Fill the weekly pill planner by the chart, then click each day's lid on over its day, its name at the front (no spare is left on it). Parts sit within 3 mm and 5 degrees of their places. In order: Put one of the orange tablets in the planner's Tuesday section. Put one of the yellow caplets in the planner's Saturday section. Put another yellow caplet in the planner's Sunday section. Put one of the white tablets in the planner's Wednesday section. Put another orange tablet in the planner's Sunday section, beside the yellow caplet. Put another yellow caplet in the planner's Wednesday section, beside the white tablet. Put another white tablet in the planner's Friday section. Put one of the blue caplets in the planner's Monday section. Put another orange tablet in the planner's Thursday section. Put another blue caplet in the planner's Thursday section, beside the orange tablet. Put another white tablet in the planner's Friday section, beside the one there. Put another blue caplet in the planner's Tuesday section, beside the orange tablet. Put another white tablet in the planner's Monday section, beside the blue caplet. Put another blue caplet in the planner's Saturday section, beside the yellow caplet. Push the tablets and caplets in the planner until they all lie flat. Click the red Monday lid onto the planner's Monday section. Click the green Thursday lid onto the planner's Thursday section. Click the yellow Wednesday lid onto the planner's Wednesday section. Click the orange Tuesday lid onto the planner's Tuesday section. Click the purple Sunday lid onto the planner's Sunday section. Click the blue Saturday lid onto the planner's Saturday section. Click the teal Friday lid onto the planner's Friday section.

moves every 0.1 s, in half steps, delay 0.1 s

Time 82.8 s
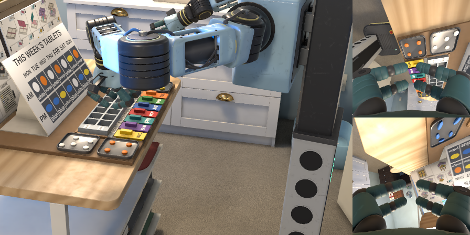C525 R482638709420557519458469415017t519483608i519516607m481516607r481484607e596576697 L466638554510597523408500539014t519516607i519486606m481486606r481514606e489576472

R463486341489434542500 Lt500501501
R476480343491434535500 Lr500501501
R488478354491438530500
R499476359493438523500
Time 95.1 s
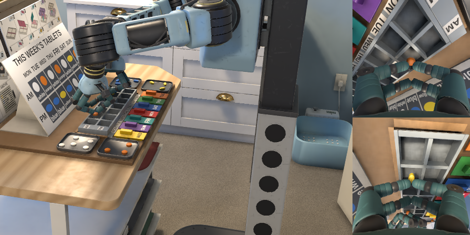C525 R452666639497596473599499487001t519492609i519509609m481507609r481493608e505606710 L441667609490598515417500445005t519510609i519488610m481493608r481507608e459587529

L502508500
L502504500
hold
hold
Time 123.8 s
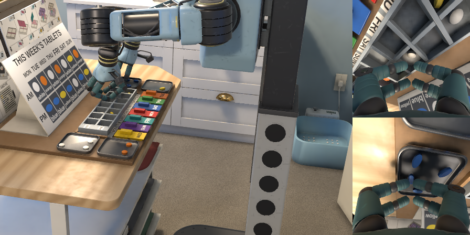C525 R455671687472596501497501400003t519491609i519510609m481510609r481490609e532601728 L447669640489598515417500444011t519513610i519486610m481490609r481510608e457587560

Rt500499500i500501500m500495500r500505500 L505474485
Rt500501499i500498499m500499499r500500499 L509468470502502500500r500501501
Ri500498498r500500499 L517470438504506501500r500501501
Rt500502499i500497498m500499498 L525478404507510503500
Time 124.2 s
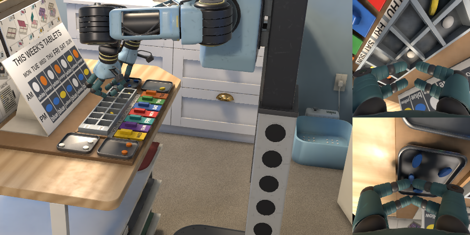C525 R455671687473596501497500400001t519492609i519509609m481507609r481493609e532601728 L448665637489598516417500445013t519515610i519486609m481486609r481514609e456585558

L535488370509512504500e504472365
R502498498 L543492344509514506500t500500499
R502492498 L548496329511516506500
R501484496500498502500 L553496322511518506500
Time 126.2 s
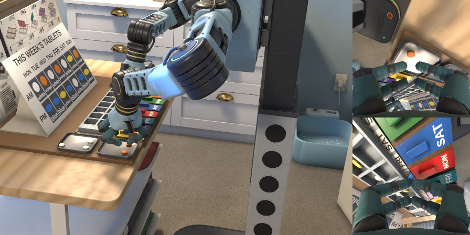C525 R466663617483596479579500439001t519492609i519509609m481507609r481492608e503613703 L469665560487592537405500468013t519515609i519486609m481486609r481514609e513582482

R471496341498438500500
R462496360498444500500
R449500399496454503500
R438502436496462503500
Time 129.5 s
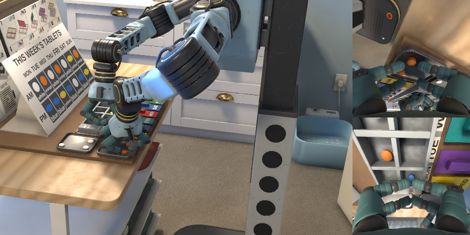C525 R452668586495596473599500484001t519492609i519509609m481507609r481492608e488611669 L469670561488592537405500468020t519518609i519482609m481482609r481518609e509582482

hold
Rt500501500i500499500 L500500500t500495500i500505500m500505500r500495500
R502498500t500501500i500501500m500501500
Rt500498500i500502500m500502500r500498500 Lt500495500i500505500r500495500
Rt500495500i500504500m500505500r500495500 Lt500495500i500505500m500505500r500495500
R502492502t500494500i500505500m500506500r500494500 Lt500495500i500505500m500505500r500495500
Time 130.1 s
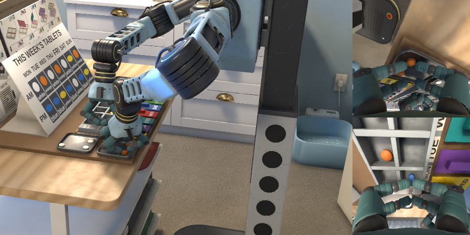C525 R452668585495596473599500484002t519492609i519510609m481508609r481492608e488611669 L469671560488592537405500468011t519513609i519486609m481487609r481514609e509582482

R503484504500498500500 Lt500495500i500505500m500505500r500495500
R504474511500494500500 Lt500501500i500499500m500505500r500495500
R508470523500490500500 Li500500499m500505500r500495499
R513474548500482500500r500499501 Lt500498499i500502498m500500499r500499499
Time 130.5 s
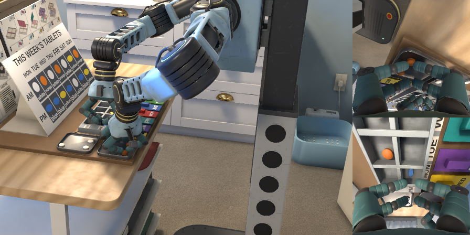C525 R452666586495596473599500484012t519486609i519514610m481513609r481487608e488611670 L469670560488592537405500468006t519510610i519488610m481492609r481508609e509582482

R522480575500470500500 Li500503499m500500499
R528488609500458500500m500501501
R534492632500446500500m500501500 L502498502
R538496652500440498500 L503492504t500498499
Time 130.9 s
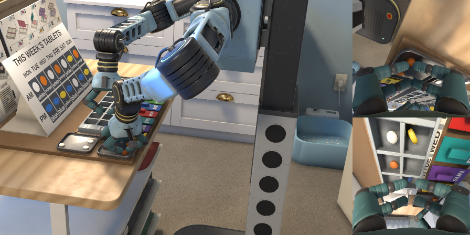C525 R454663595499596472600501498013t519486609i519515610m481514609r481486609e489609680 L469670560488592537405500468006t519510609i519488610m481493608r481507609e509582482

R542498663502434498500 L503484504
R543500669502432498500 L499470504498500500500
R545500671502432498500 L492460510498498500500
R543500671502432498500 L470458526496496501500
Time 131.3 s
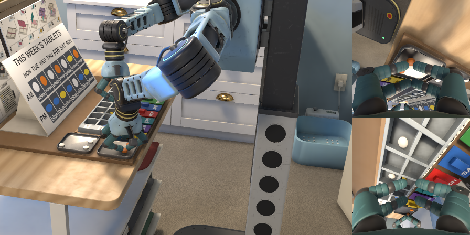C525 R460662619507596473595501530013t519486609i519515610m481514609r481486609e496607699 L469669561488592537405500468006t519510610i519488610m481493608r481507609e510582482

R543500671502432498500 L445464545496494499500
R541500671502432498500 L413476567493492497500
R539500672502432498500 L387488584491490496500e342498567
R538500666500434498500 L371494597489488496500
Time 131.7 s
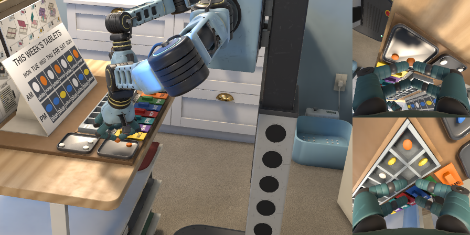C525 R467662646516596478578501562013t519486609i519515610m481514609r481486609e508602715 L462663566487593535406500465005t519510610i519488610m481493608r481507609e502582485

R537500658500438498500 L364496604489486498500
R532504641502448498500 L368496611489486498500
R527508617502458498500 L381498619489486498500
R520514586502472498500 L414498633491486497500e394504643
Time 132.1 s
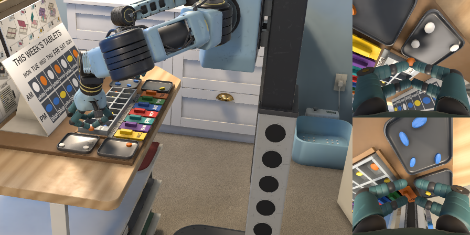C525 R472663670523596484554501584013t519486609i519515610m481514609r481486609e520597725 L441663581488595528409501459005t519510610i519488610m481493608r481507609e476582500

R515516558502482500500 L450500647491486497500e410504653
R508514533 L487498661491486497500
L514500666491486497500
L536500656491486497500
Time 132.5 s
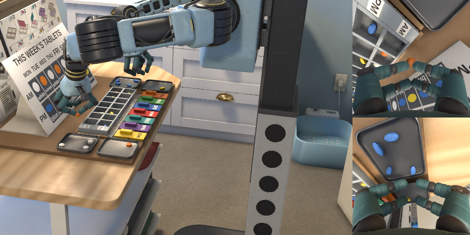C525 R474665682525596488543500590013t519486609i519515610m481514609r481486609e525595727 L430663603489597522412501453005t519510610i519488610m481493608r481508609e461583523

L549500637491488497500
L565502600494490499500
L573506564496492499500
L567510535
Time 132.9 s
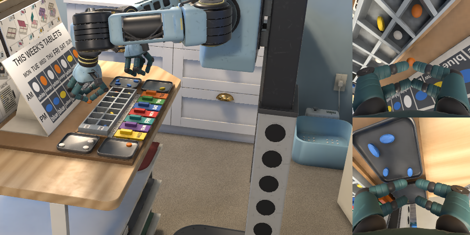C525 R475666683525596489542500591013t519486609i519515610m481514609r481486609e525595727 L436663625490598516415500447005t519510610i519488610m481493608r481508609e456585545

L553512515
R502498498 L531510504500498500500
L516506501
hold
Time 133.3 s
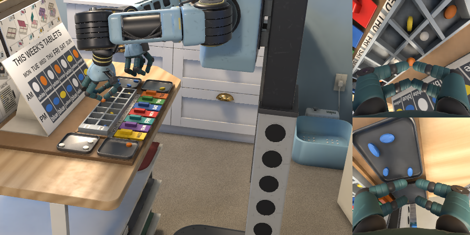C525 R475666683525596489542500591013t519486609i519515610m481514609r481486609e525595727 L445665630489598515417499445005t519510610i519488610m481493608r481508609e456586549

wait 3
L502498498
R501498496 L501498496
R501498494 L501498494
hold
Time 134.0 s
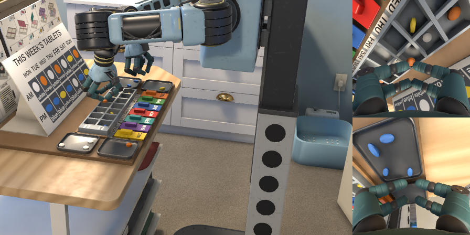C525 R475666683525596489542500591013t519486609i519515610m481514609r481486609e525595727 L446665630490598515417500445005t519510610i519488610m481493608r481508609e456586549

hold
hold
hold
R502508498500502500500t500498500i500501500m500502501r500498500 L502506500
R502518498500504500500m500502501 L502514500
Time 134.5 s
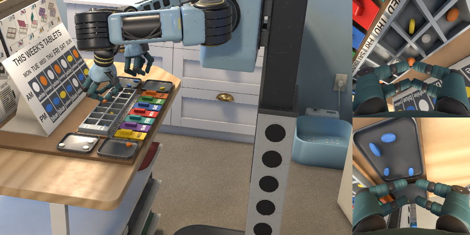C525 R475665682525596489542500591013t519486609i519515610m481514609r481486609e525595727 L445665629490598515417500444005t519510610i519488610m481493608r481508609e456586549

R502526498m500501500 L502518500
R502528498 L502518498
R502522498 L502514498e501504504
R502518498 L502510498e500500502
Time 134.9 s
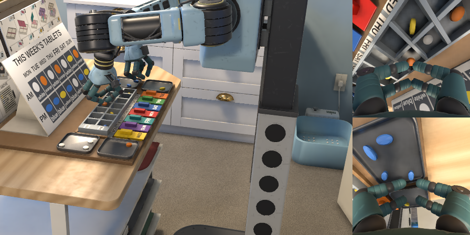C525 R475669682525596488544500590015t519484609i519516610m481516609r481484609e525597727 L445668629490598515417500444005t519510610i519488610m481493608r481508609e456587549

Le500500502
hold
hold
hold
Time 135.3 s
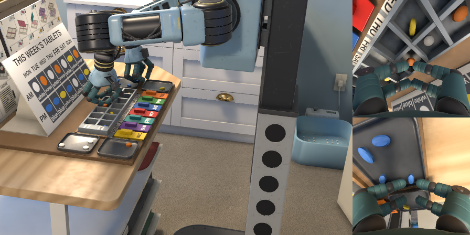C525 R475671682525596488544500590015t519484609i519516610m481516609r481484609e524597726 L445669629490598515417500445005t519510610i519488610m481493608r481508609e456587550

R500498498t500505500i500494500m500495500r500505500 L500498500t500499499
Lt500499500i500501499
Rt500505500m500495500r500505500 Lt500501500i500499500m500499500r500501500
R500498498t500505500i500494500m500495500r500505500 Lt500504500i500496500m500496500r500504500
Rt500505500i500494500m500495500r500505500 L502492498t500505500i500495500m500495500r500505500
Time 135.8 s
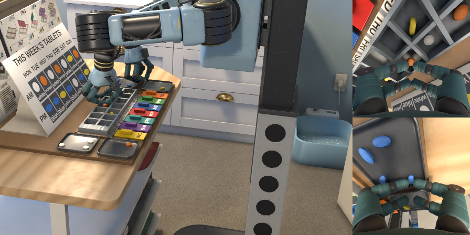C525 R475671682525596488544500590005t519489609i519510610m481511609r481489609e524597726 L445669630490598515417500445006t519510610i519488610m481492608r481508609e456587550

Ri500499500m500495500r500505500 L501486496502498500500i500498500m500495500r500505500
Rt500501499i500498499m500499500r500501500 L502476489r500504500
Rt500502498i500497497m500500499r500501499 L500468480502496500500i500501499m500497500
Rt500501498 L500470453504490501500t500500499
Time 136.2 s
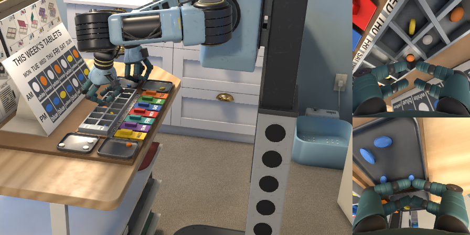C525 R474671682525596488544500590001t519492610i519509610m481507609r481492610e524597726 L445667629490598515417500444014t519515610i519485610m481487608r481513609e456586549

L496476423507484505500
L494484389510478508500m500500501e516478385
L491490363512474510500e532484360
R502492498 L492494345512470510500e549488347
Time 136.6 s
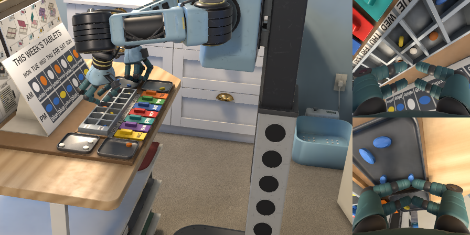C525 R474671682525596488544500590001t519491609i519508610m481507609r481493609e524597726 L444663617485597518422500437013t519515609i519486609m481486609r481514609e456584538

R504484497500502500500 L493496337512466512500e570492337
R505472495500504500500 L494498334512466512500e588496344
R506462489500508500500 L493498341512468512500e600498358
R513458469500518500500 L495504359510472510500e600500380
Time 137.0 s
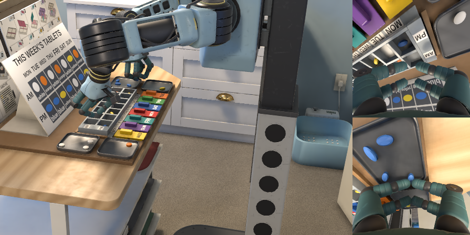C525 R475669682524596488545500589001t519491609i519508610m481507609r481493609e525597727 L442662592475594522434500425013t519515609i519486609m481486609r481514609e466582513

R518460444500530500500 L497508383508478509500e591504408
R525470412500544500500 L498514413503484506500e566502439
R530482385500558498500 L499516441501490504500
R526492361498570498500 L500512467
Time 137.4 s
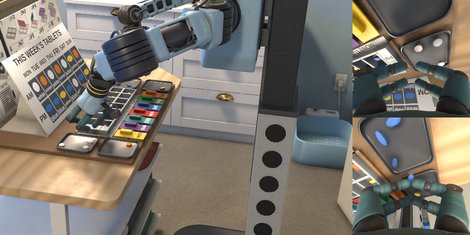C525 R477663673522596484559500581001t519491609i519508610m481507609r481493609e525596727 L441663575469592523443501418013t519515609i519486609m481486609r481514609e480582496

R517498347498578498500
R499498338498582500500e435538453
R480498335498584500500
R466498337498584500500
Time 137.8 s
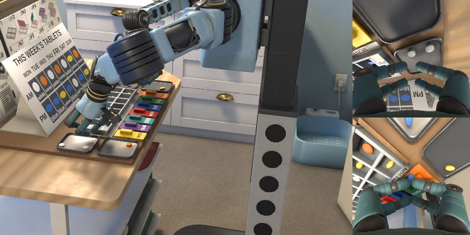C525 R479663649514596477586499550001t519491609i519508610m481508609r481493609e519600723 L441665572468592522445501417013t519515609i519486609m481486609r481514609e483582494

R459498343498582500500
R450498361498576500500
R442498384498568502500
R433502421498556502500
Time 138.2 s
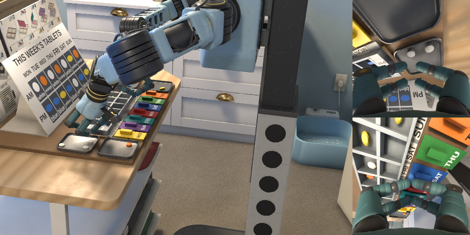C525 R472663625504596473599499510001t519491609i519508610m481508609r481493609e506607710 L441665572468592522445501417013t519515609i519486609m481486609r481514609e483582494

R428504452498546502500
R436508475498532502500
R449510489498520502500
hold
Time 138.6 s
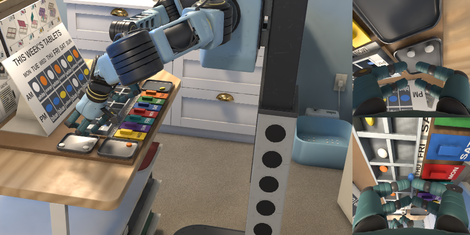C525 R461663617497596473599499486001t519491609i519508610m481508609r481493609e499610700 L441665572468592522445501417013t519515609i519486609m481486609r481514609e483582494

R486506501
R496502501500502502500
hold
hold
hold
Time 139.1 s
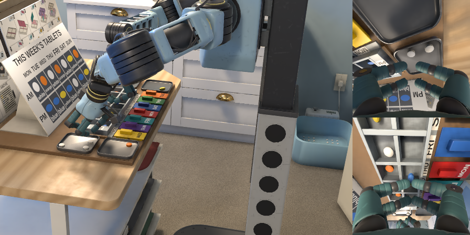C525 R458664616495596473599500483001t519491609i519508610m481508609r481493609e498611698 L441665572468592522445501417013t519515609i519486609m481486609r481514609e483582494

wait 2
R503498504 L503500504
hold
R501500504 L501500504
R501500504
hold
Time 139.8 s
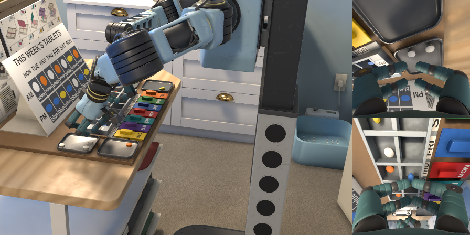C525 R458664617495596473599500483001t519491609i519508610m481508609r481493609e498610699 L441665572468592522445501417013t519515609i519486609m481486609r481514609e483582494

L502498502
hold
R504500499 L502500502t500503500i500496500m500496500r500504500
R506506499500496500500 L504506501
R508514499500492500500 L504514499
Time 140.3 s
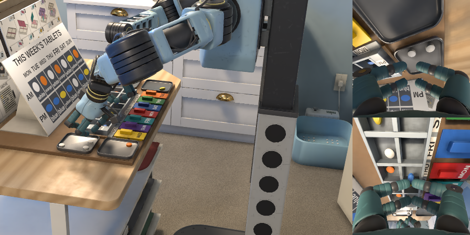C525 R458664617495596473599500483001t519491609i519508610m481508609r481493609e498610699 L441665572468592522445501417016t519516609i519484609m481484609r481516609e483582495

R506518499500492500500 L504522499
R504518499 L504524499
R504512499 L502522500
R502508502 L502518500
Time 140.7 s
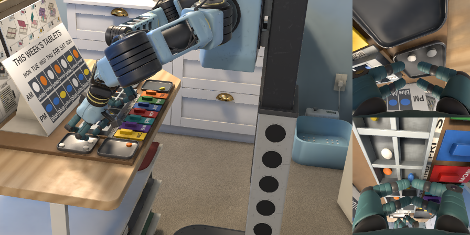C525 R458667617496596473599500487001t519491609i519508610m481508609r481493609e498611698 L441668572468592522445501417020t519518609i519482609m481482609r481518609e482583495

R502504502 L502510502
R502502502
hold
hold
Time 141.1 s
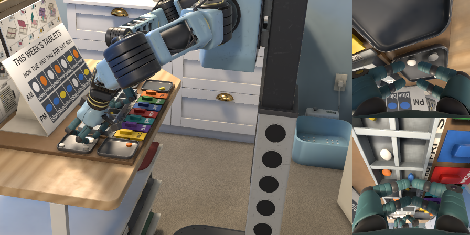C525 R459668617496596473599500487001t519491609i519508610m481508609r481493609e498612698 L441670572468592522445501417020t519518609i519482609m481482609r481518609e482584496

R502500500i500498499 L502498500t500495500i500505500m500505500r500495500
Rt500501500i500499500
Rt500499500i500501500m500501500r500499500 Lt500495500i500505500m500505500r500495500
R502498500t500496500i500503500m500504500r500496500 Lt500495500i500505500m500505500r500495500
R502492502t500494500i500506500m500506500r500494500 Lt500495500i500505500m500505500r500495500
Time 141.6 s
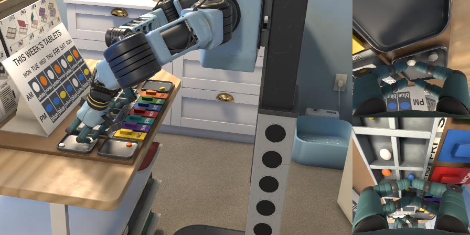C525 R459668616496596473599500487002t519491609i519509610m481508609r481492609e498612698 L441670572468592522445501417009t519512609i519487609m481487609r481513609e482584496

R503486504500498500500r500494500 Lt500495500i500505500m500505500r500495500
R504476511500494500500t500498500i500503499 Lt500499500i500501500m500505500r500495500
R506470521500488500500 Lt500500499m500505500r500495500
R510472543500480500500m500501500 Lt500498499i500503498m500501499r500500499
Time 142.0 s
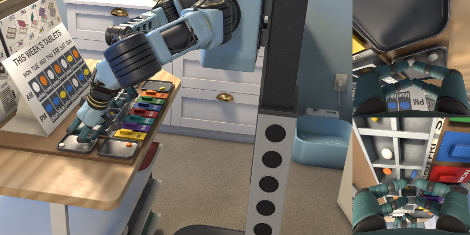C525 R459666617497596473599500489012t519486609i519514609m481513609r481486609e498611698 L441670572468592522445501417005t519510610i519488610m481493609r481508609e482584495

R514478569500468500500 Lt500498499r500500499
R520488598500454500500 Lm500500498
R524494624500442500500
R528498643500430500500 L502492502
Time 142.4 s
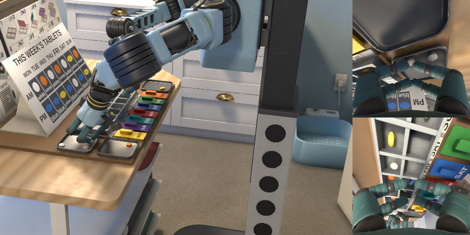C525 R461663628501596473600500506012t519486609i519514609m481514609r481486609e501608705 L441670572468592522445501417005t519510610i519488610m481493609r481508608e482584496

R530498655500426500500 L503484504498502500500
R530498653500426498500 L507468507
R528500645500430498500 L519456513498504500500
R523504626500442498500 L544456531497508496500
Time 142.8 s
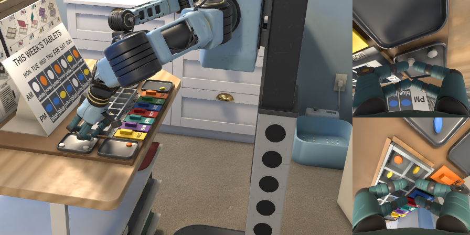C525 R466663654513596476588501547012t519486609i519514609m481514609r481486609e514601720 L442666573468592522444500417005t519510610i519488610m481493608r481508608e482583495

R519510606500454500500 L569466555495514495500e473494519
R514514579500468500500 L589480589494520491500e437500556
R510518555 L595490619492522489500e405504594
L581498646490526490500e387512636
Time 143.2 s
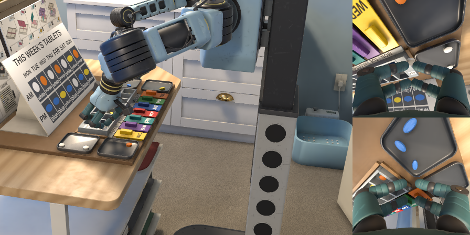C525 R468664667517596478577501564012t519486609i519514609m481514609r481486609e519599724 L452662581472594522438500421005t519510610i519488610m481493608r481508608e479583497

R503508516502496500500 L567500665490526490500e386512669
L552502675490528490500e404518686
R502500502 L547500679490528490500e428516694
L536500674490528490500e453514687
